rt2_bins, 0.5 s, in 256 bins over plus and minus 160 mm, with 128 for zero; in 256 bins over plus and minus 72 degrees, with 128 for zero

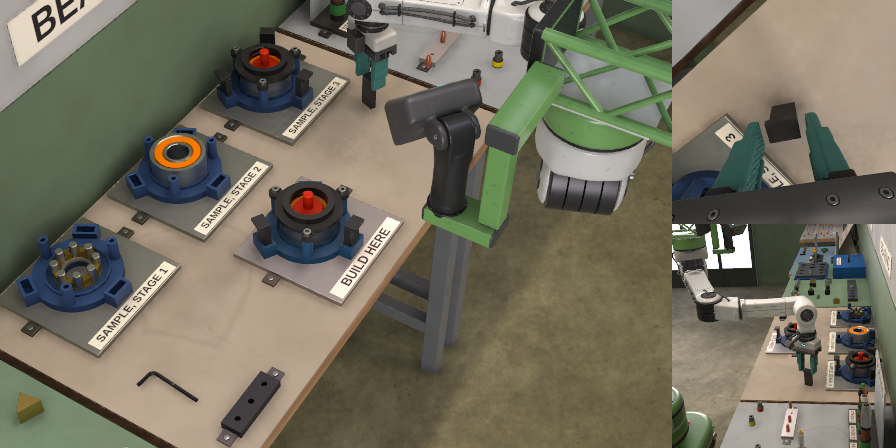R 846 -342 63, 0 0 -100, -90 44 0, 42. Base. Camera 91 1066 1364, 35 -59 -73, -86 -51 0

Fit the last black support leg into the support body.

0 128 128 123 128 128 128 190 128 128 128
